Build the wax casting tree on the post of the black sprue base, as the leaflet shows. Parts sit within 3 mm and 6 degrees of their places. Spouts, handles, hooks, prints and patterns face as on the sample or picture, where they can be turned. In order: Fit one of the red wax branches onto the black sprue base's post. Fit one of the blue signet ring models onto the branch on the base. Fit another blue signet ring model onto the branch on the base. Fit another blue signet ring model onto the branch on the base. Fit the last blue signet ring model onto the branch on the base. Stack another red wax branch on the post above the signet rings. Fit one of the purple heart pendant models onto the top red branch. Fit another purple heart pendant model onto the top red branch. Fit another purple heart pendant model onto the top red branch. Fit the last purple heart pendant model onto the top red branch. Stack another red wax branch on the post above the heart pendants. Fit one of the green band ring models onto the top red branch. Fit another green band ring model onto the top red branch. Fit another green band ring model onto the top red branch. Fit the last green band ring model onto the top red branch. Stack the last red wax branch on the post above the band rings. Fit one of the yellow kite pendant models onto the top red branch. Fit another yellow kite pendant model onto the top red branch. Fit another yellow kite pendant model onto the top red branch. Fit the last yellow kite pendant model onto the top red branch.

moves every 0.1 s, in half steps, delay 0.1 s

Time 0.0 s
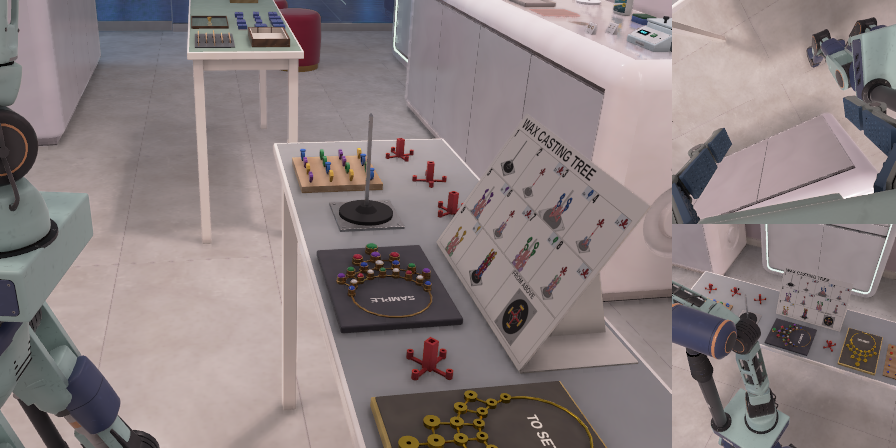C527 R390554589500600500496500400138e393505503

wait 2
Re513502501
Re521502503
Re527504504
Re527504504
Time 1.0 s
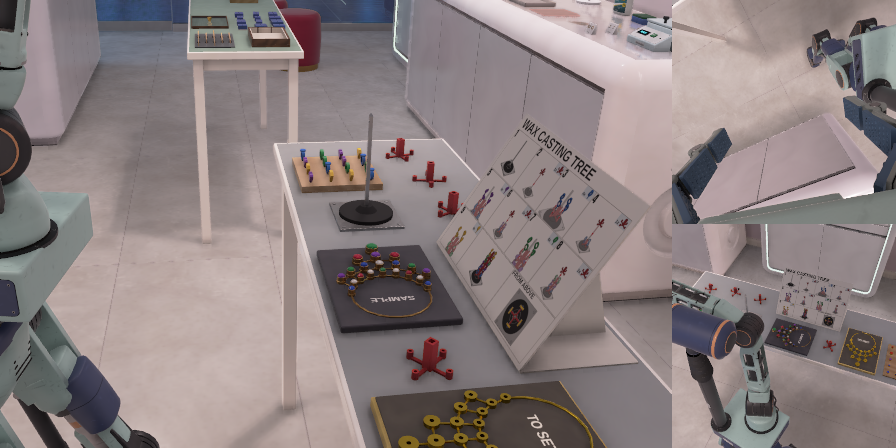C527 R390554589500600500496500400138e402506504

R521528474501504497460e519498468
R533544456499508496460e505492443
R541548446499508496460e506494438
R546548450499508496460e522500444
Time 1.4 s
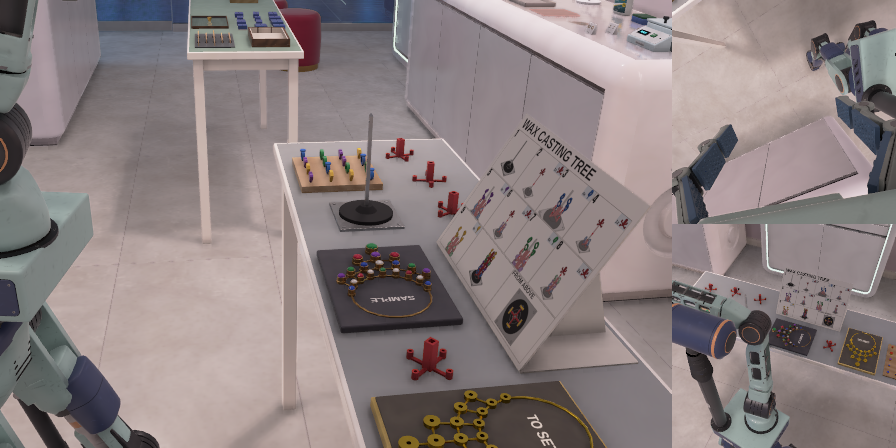C527 R394559584502600500493500400119e407506499

R554550447498508494460e542508448
R562554441498510494460e554516447
R568556440498510494461
R571558445498510494500
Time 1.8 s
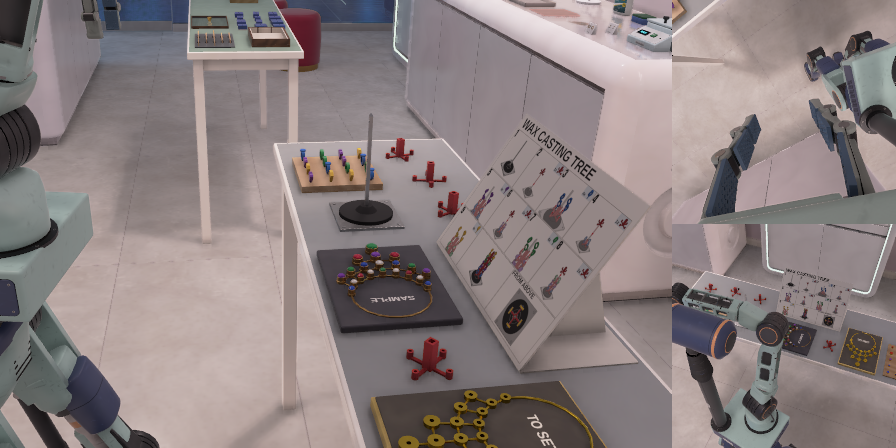C527 R405570572507600500487501401062e415508486

R574558448497510492500
R576554451497510492500
R578554455497510492500
R581556455497510492500e524518464
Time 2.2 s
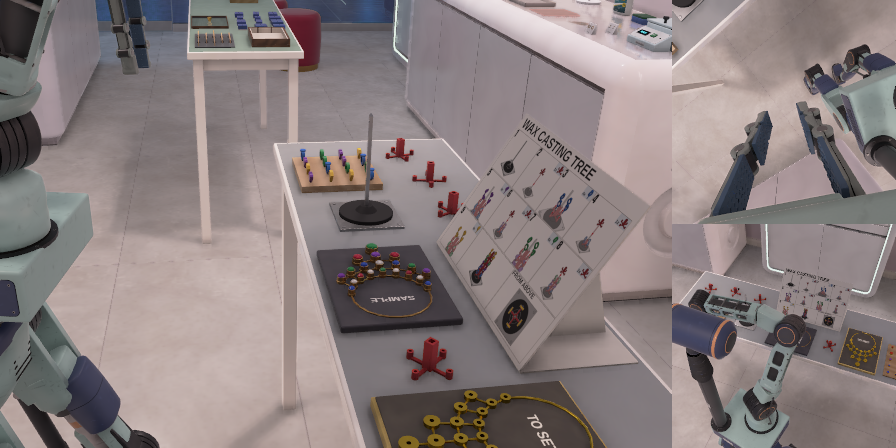C527 R421583560512599498479501402037e423512475

R580554458498510494500
R581554460498510494500
R584554460497510492500
R584554460497510492500
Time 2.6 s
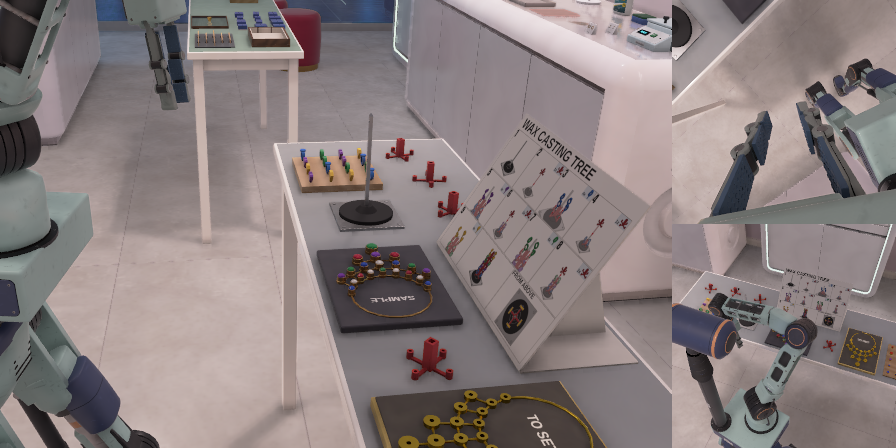C527 R441597550516599495471500404037e428516466

R582550461497510492500e510512483
R583548459497510492500e513512484
R585546457499510491500e512510485
R585544455499510491500e513512487
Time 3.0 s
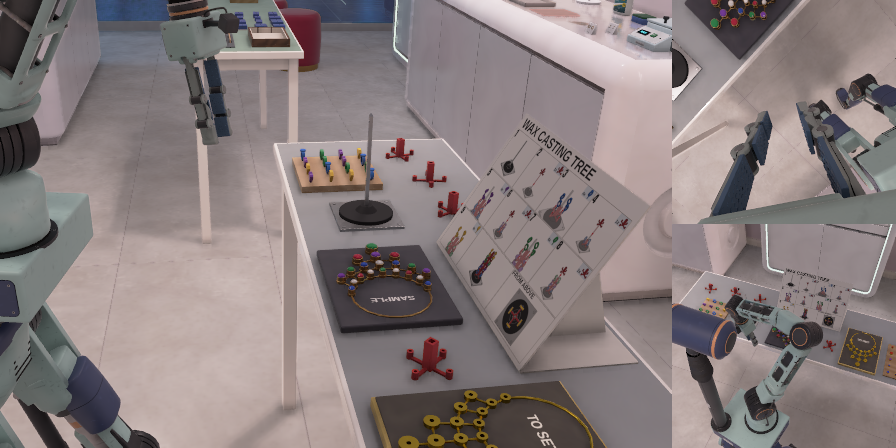C527 R459608541521598492464500407037e431519462

R586544452497510492500e514514488
R586540452497510492500e515514490
R585538450497510492500e517514489
R586536445496510491500e515516487
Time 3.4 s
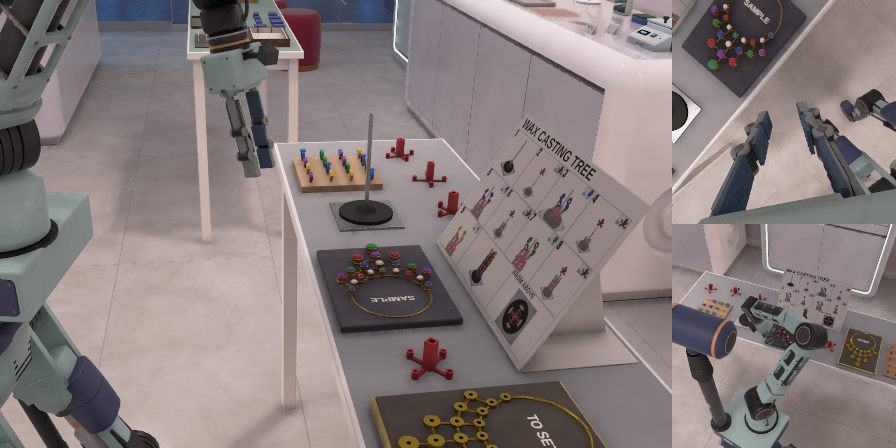C527 R475616532524596489458500409037e433522460

R583534441496510491500e516518484
R581530441497510492500e516520484
R583528437497510492500e518520483
R581528434497510492500e517522482
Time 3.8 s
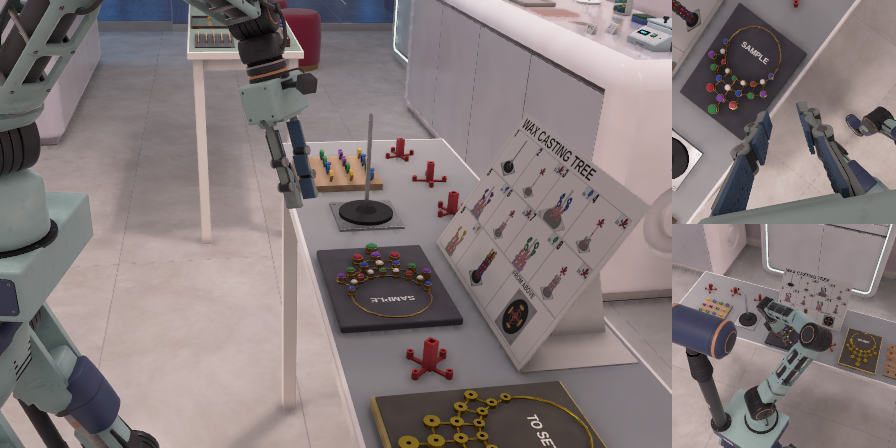C527 R495625517528595484450500413037e439527456

R578526430496510491500e515522483
R576524430496510491500e515524483
R575524428496510493500e517524482
R574526424496510493500e517526482
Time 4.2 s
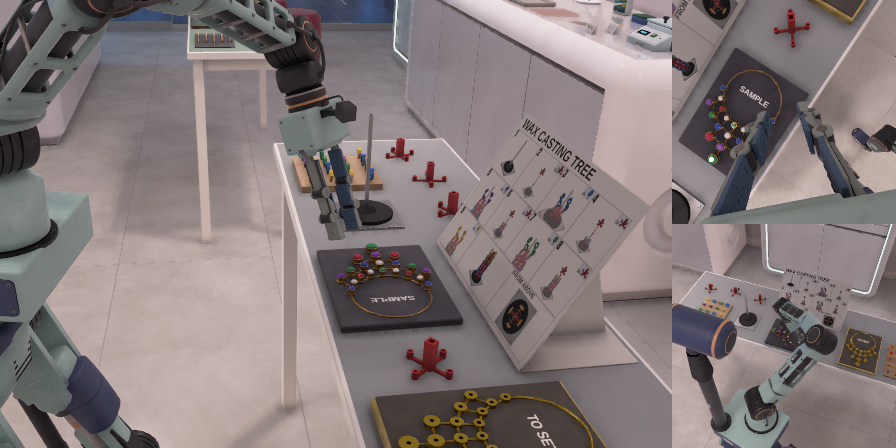C527 R510630504531593479445500417037e441531453

R569530424496510493500e517528482
R565532425494510492500e518530483
R563538426494510492500e522534485
R558546432496510493500
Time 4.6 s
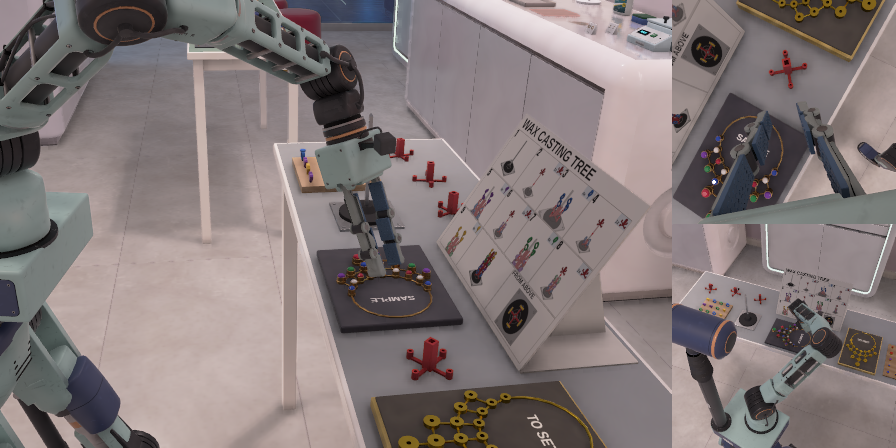C527 R527638485533590473438499422037e447540448

R546548447496508493500
R534546465497506495500
R519530482498504497500
R508512494
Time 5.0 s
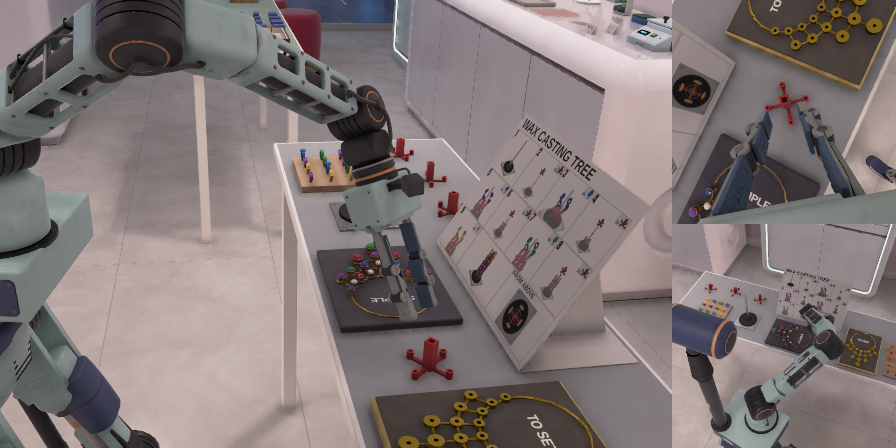C527 R536648474534589469433499426037e451546447

R503500501501500497500
hold
hold
R506520494
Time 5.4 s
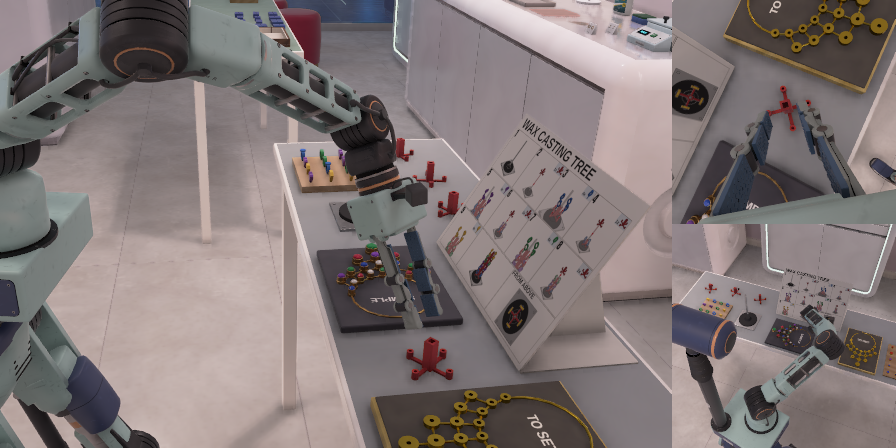C527 R536649474535588469433500426037e451546447

R515546483e518534490
R518556480e519540489
R516544484e516532494
R509522492
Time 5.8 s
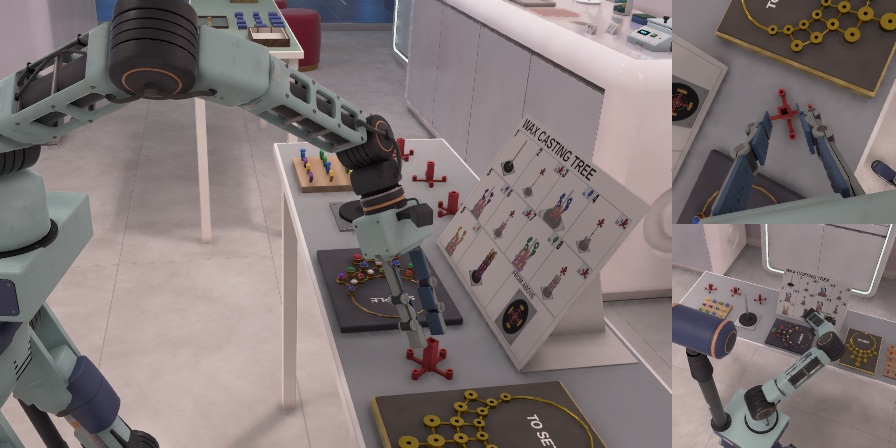C527 R539658471535588469433500426037e455553446

R503508498
hold
R500500500500500500474
hold
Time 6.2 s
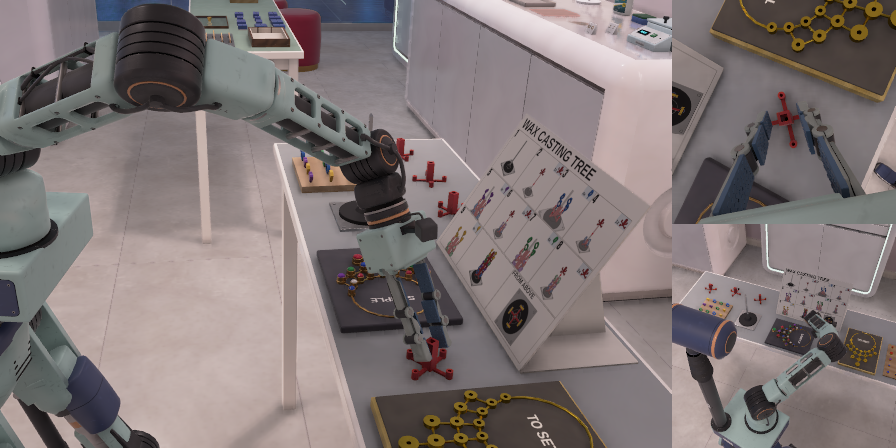C527 R540660470535588469433500426037e455554446

hold
hold
hold
hold
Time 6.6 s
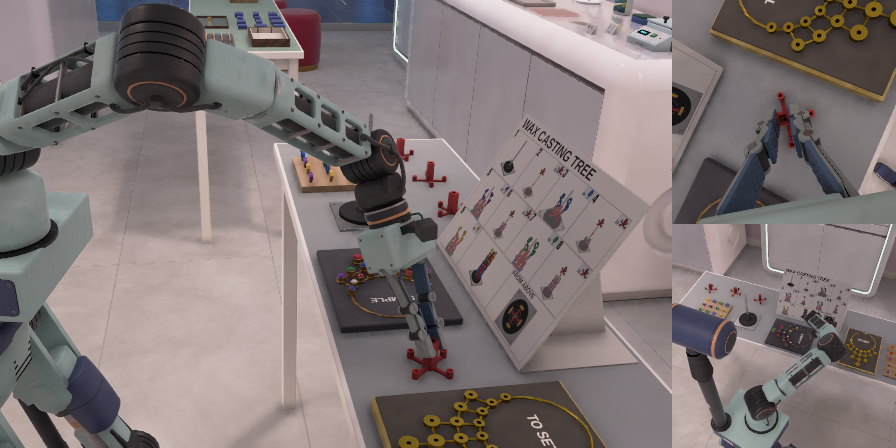C527 R540660470535588469433500426015e455554446

R500498500500500500495
R500478500
R500450500
R492430484500506500500
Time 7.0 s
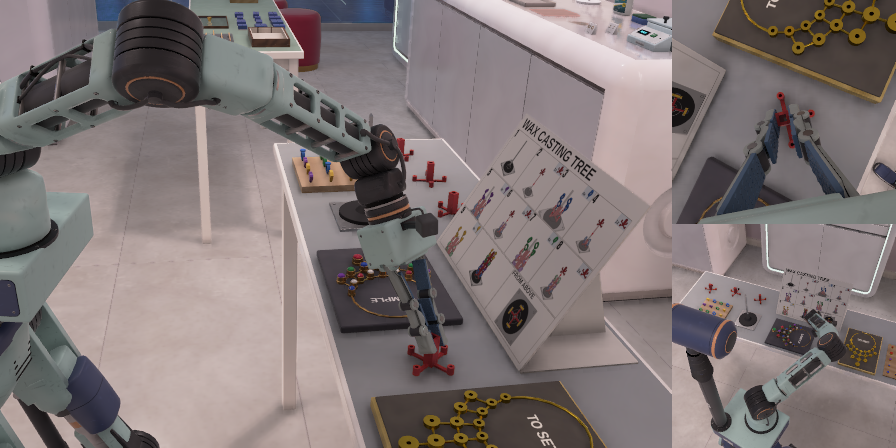C527 R540657470535588469433500426015e455553446

R485422460500514500500e464460486
R477428438500520500500e458464477
R474434421500522500500e456462477
R472436415500522500500e452462479
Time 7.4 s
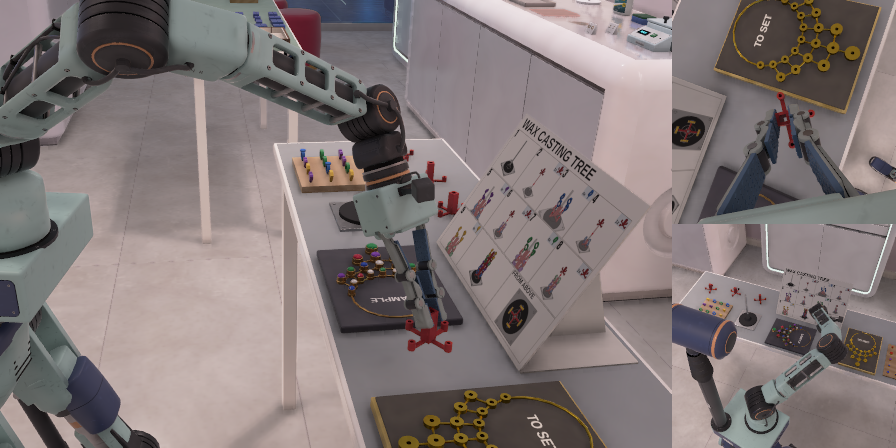C527 R536639458531588464424501435015e445542442

R470438416498522501500e453466481
R469438415498522501500e454470482
R472436415500522500500e457472486
R472434415501522502500e459474489
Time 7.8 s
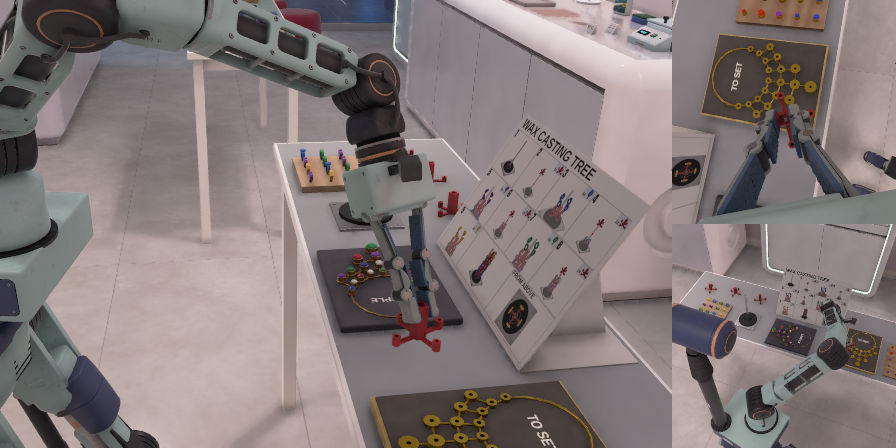C527 R530627442526588460415501447015e437537439

R472434420498522501500e462476494
R472432420498522501500e465478495
R471432418498522501500e468482495
R471436418500522500500e472486495
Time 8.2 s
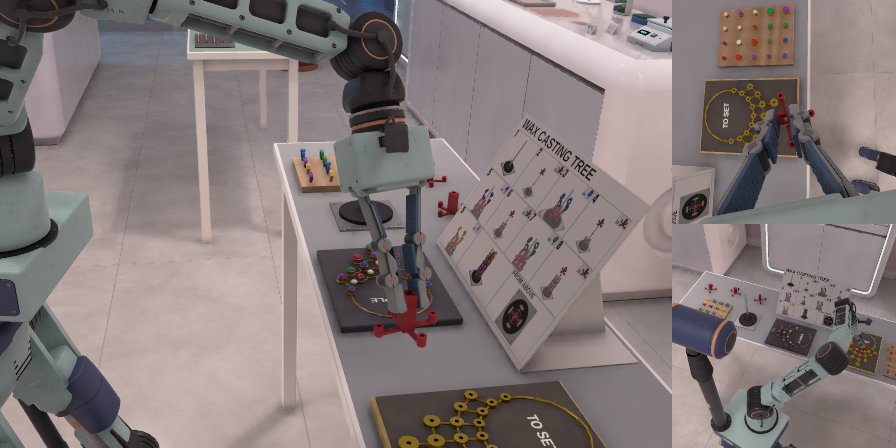C527 R523612424518588457408500461015e428531437

R472438415500522500500e475490495
R473438417498520501500e481492496
R472442420498520501500e488496496
R477452434497518499500e491498497
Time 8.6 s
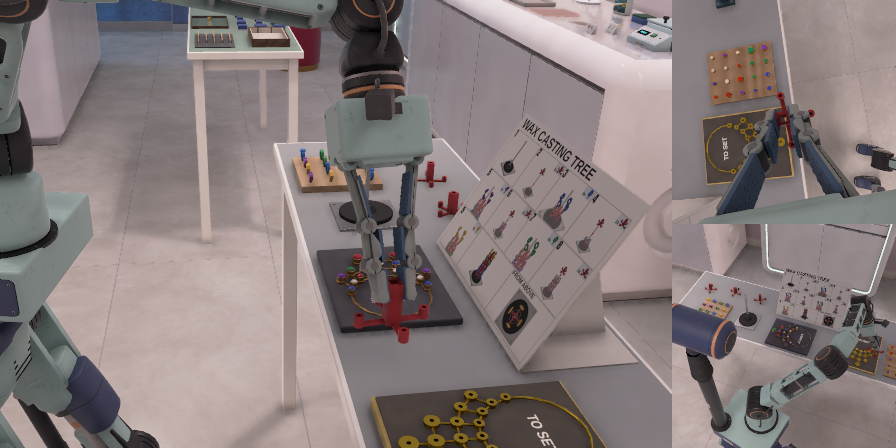C527 R517598406511589455403500476015e422529435

R485462452497514499500
R492478474
R496492491500502500500
hold
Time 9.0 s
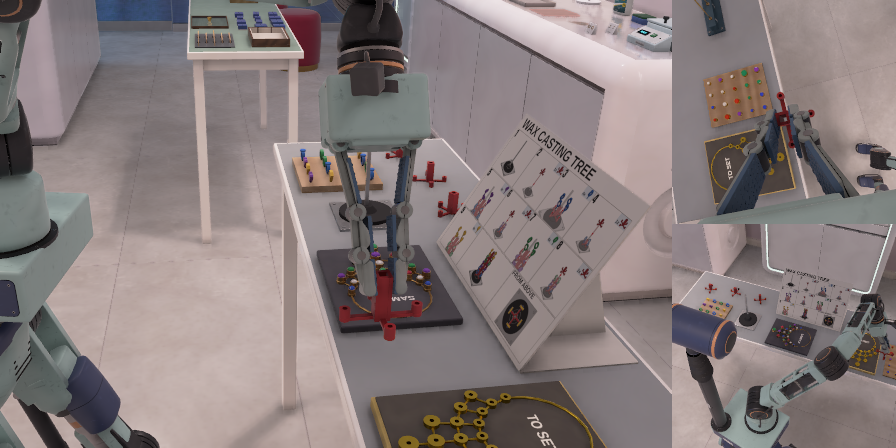C527 R514592397508588454401500484015e421529435

hold
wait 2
B500502500
B500504500
B500506500
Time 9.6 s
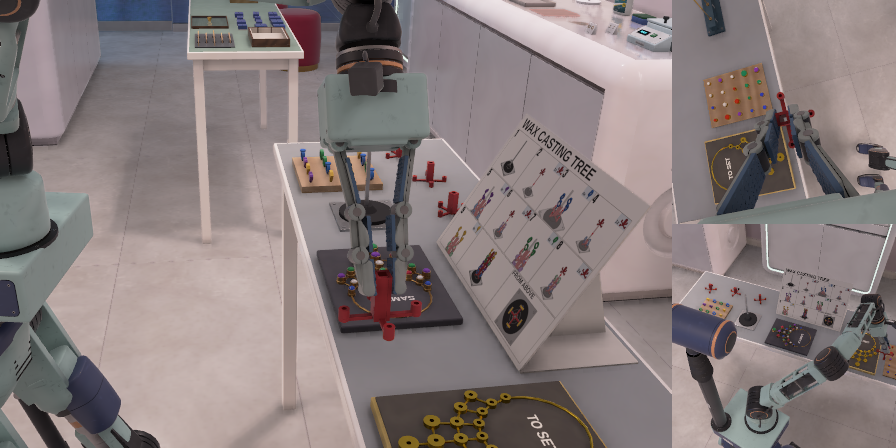C527 R514592397508588454401501484015e421528435

B500507500
B500509500
B500511500
B500513500
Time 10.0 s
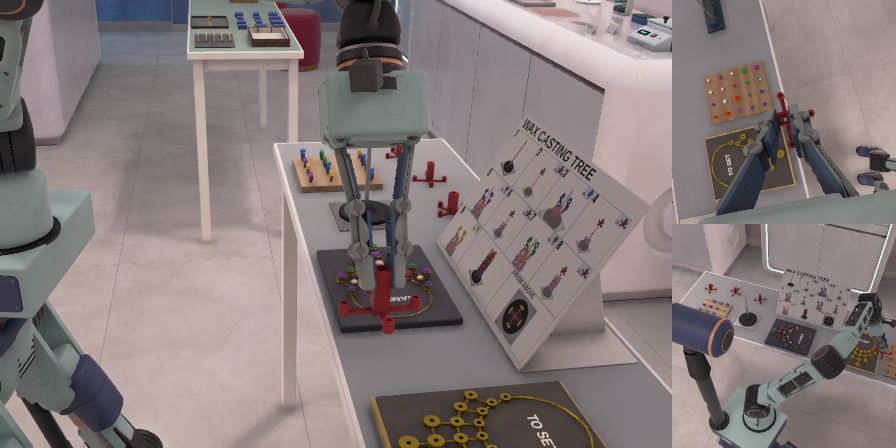C527 R514592401508588454401501484015e421528439

B500514500
B500516500
B500517500
B501519500
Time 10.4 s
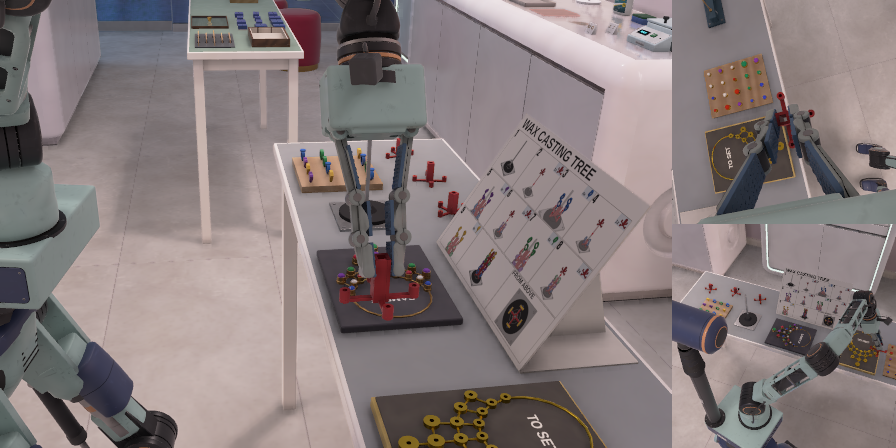C527 R514592407508588454401500484015e421528446

B501521500
B500523500
B500524500
B500525500
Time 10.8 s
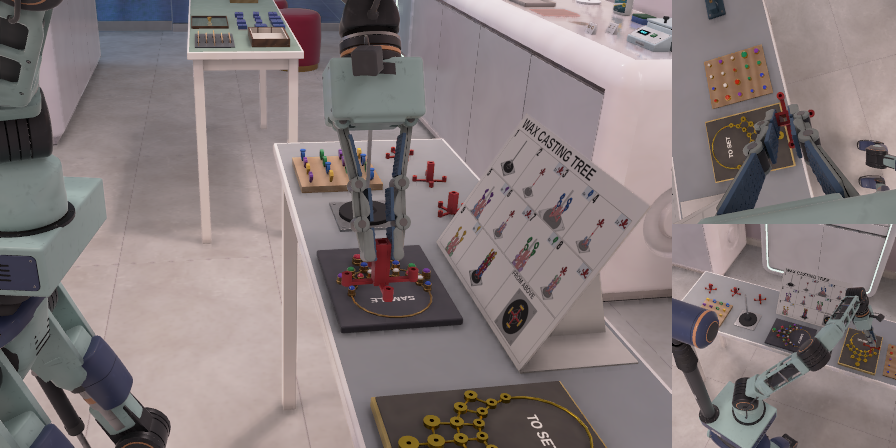C527 R515592415508588454401500484015e422528453

B500526500
B500528500
B500529500
B500531500
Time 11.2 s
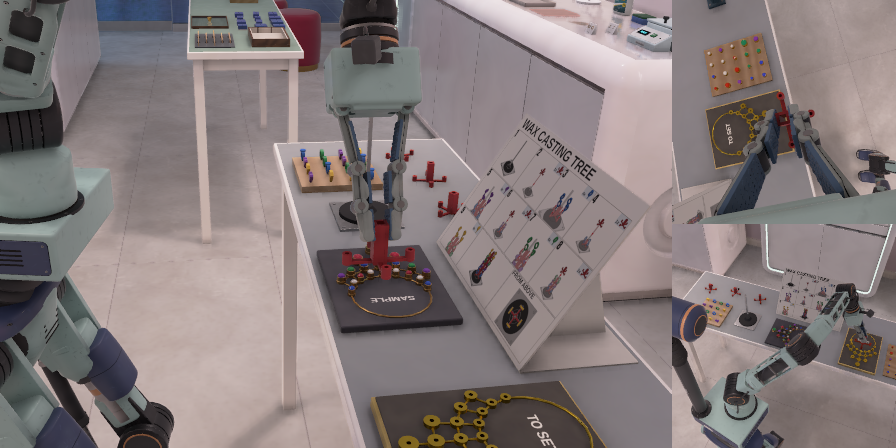C527 R515592427508588454401500484015e422528464

B501532500
B501533500
B500533500
B500534500
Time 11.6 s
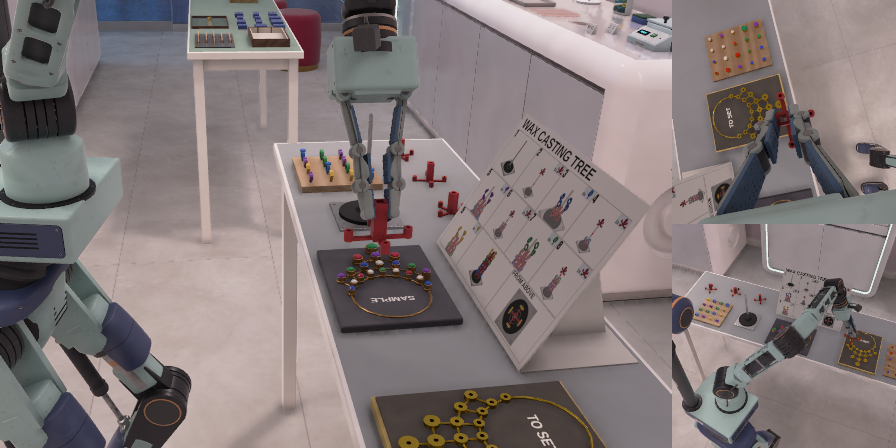C527 R516592441508588454401501484015e423528478

B500536500
B500536500
B500537500
B501538500
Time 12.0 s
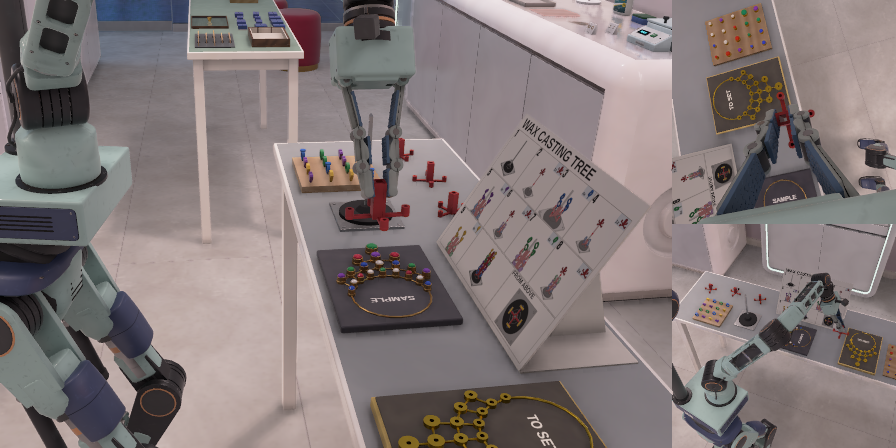C527 R516592458508588454401500484015e423528498

B501538500
B500539500
B500540500
B500540500
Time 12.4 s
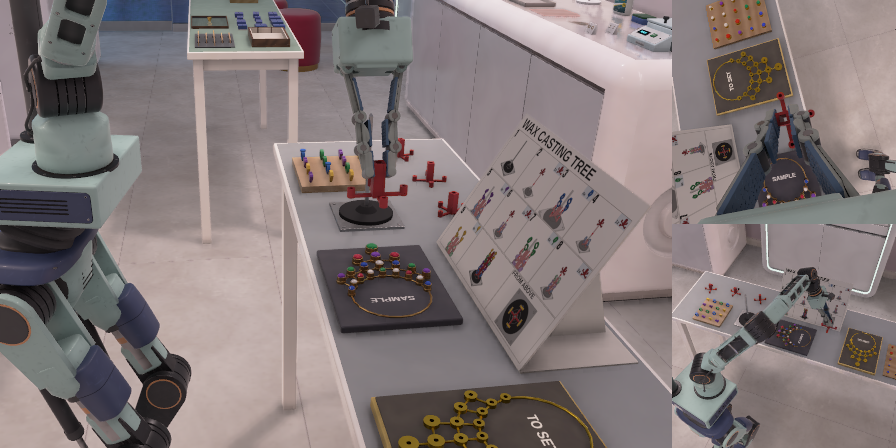C527 R517592475508588454401500484015e424528515

B501540500
B501540500
B500542500
B500541501
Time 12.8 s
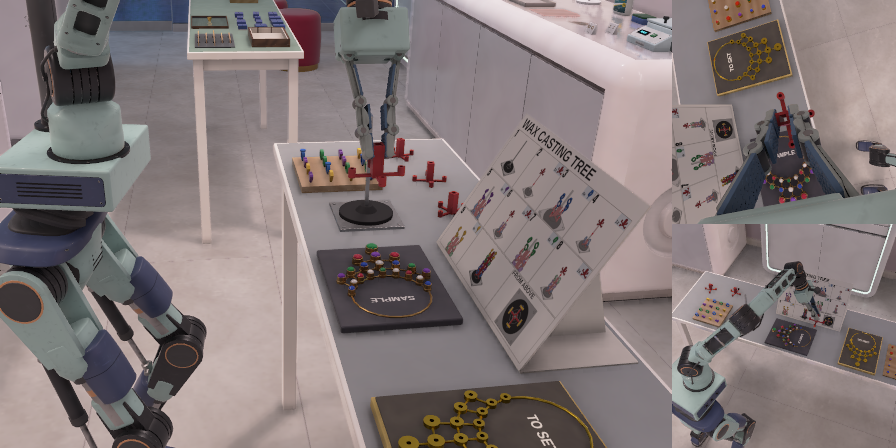C527 R518592490508588454401500484015e425528528

B500541501
B500541500
B500541499
B501541500
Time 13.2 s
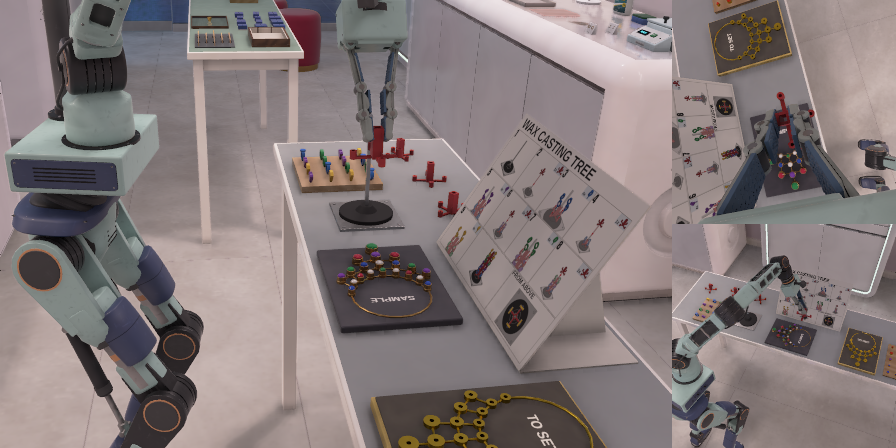C527 R519592510508588454401500484015e426528550

B501540500
B500540500
B500540500
B500539500
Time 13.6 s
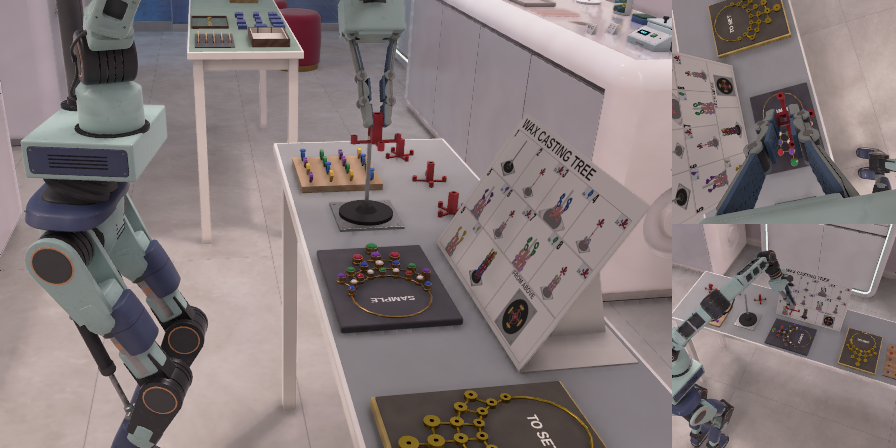C527 R519592526508588454401500484015e426528563

B501538500
B501539500
B500538500
B500536500
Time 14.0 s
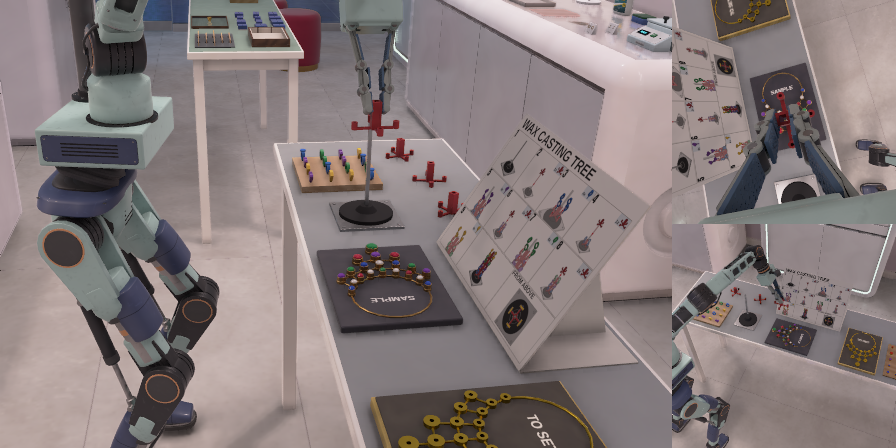C527 R520592543508588454401500484015e427528580

B500535500
B500535500
B500534500
B501533500
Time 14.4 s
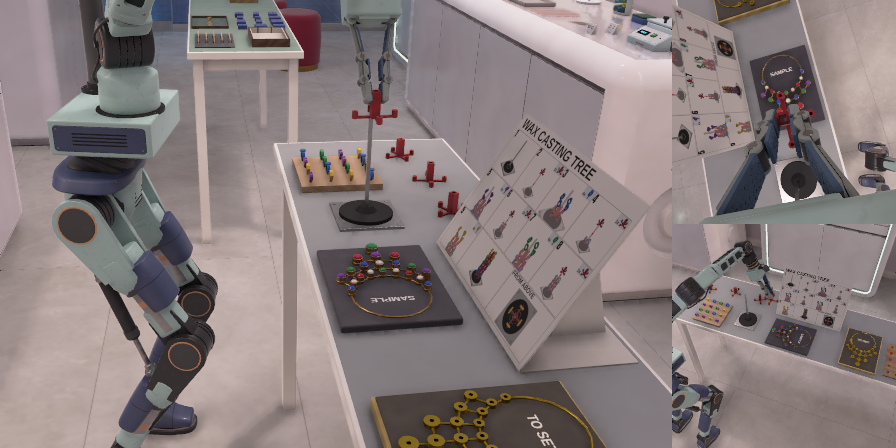C527 R521592560508588454401500484015e428528599

B501532500
B500531500
B500529500
B500528500
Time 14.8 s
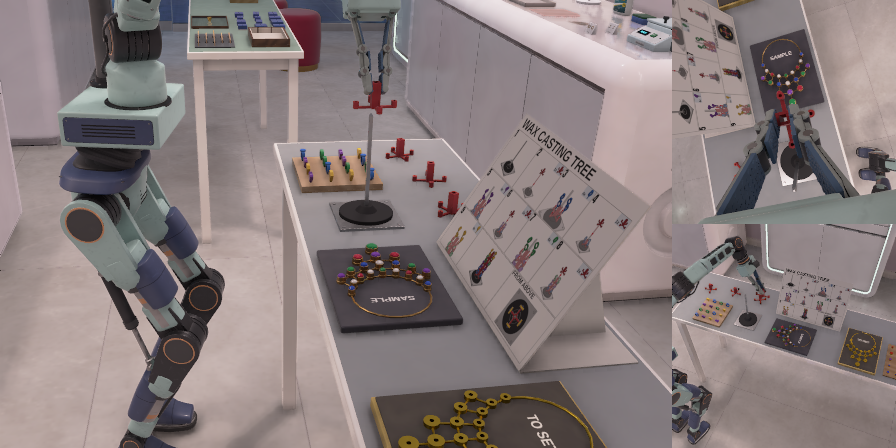C527 R521592572508588454401500484015e428528610

B500527500
B500525500
B500523500
B500521500
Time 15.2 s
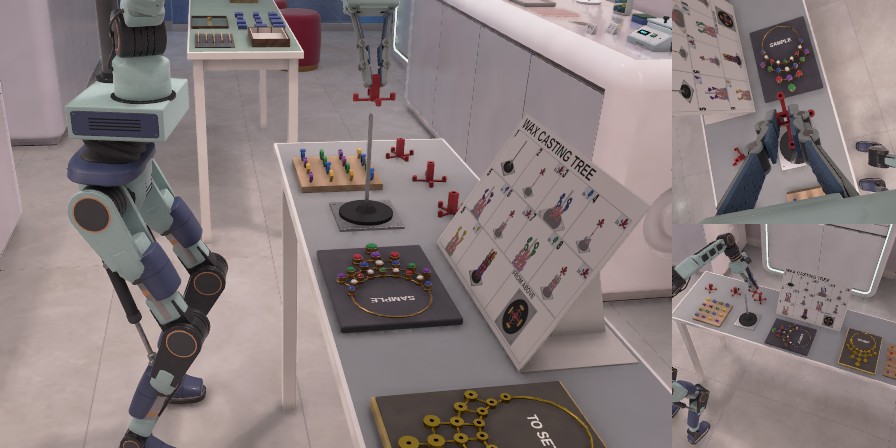C527 R522592584508588454401500484015e429528621

B501521500
B501519501
B500517501
B500516500
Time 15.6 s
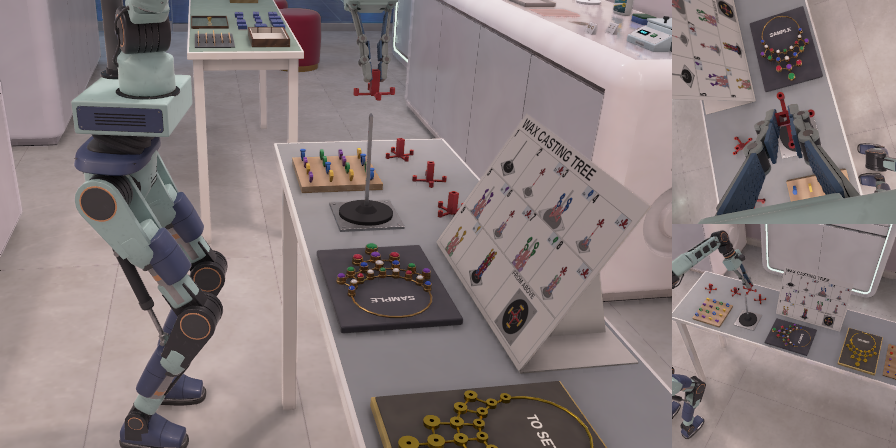C527 R522592593508588454401501484015e429528630

B500514499
B500512500
B500511500
B500509500
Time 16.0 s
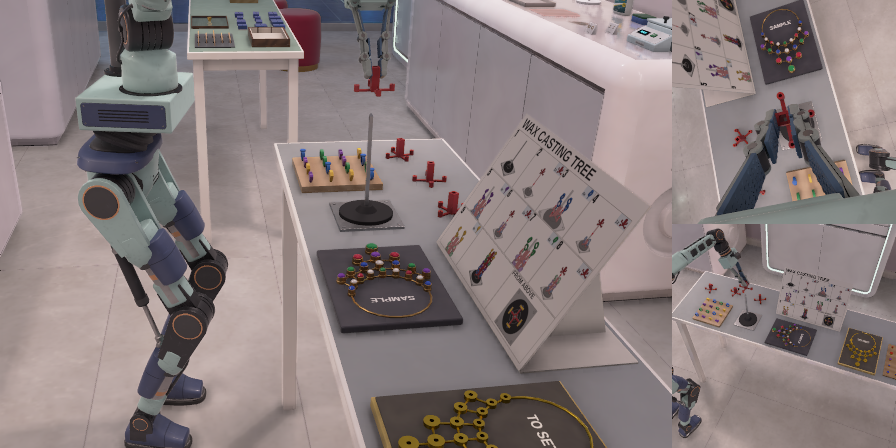C527 R523592600508588454401500484015e429528638

B500507500
B500505500
B500504500
hold
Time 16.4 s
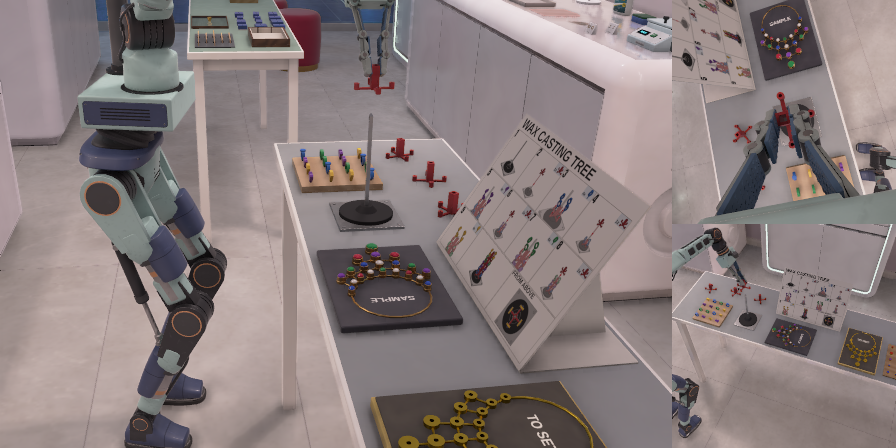C527 R523592602508588454401500484015e429528640

hold
hold
R498518494
R496534491
